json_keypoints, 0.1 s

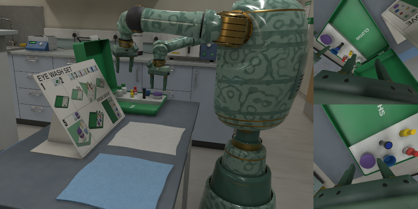R 521 -91 910, 1 0 -100, 99 13 1, 64. L 605 101 1022, 17 -11 -98, 55 84 0, 55. Base. Camera -215 1111 1249, 50 -81 -30, -85 -53 3
{"right": {"points": [520.0, -91.4, 1029.6, 479.2, -96.6, 909.3, 562.4, -85.6, 909.9]}, "left": {"points": [584.8, 114.1, 1139.4, 625.2, 132.5, 1021.8, 584.1, 69.7, 1021.8]}, "base": [0.0, 0.0, 0.000]}

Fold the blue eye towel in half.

{"right": {"points": [491.3, -55.3, 1034.9, 453.1, -68.8, 914.9, 528.9, -40.8, 914.8]}, "left": {"points": [578.9, 122.6, 1143.7, 616.1, 144.3, 1025.6, 577.4, 80.1, 1025.4]}, "base": [0.0, 0.1, 0.001]}
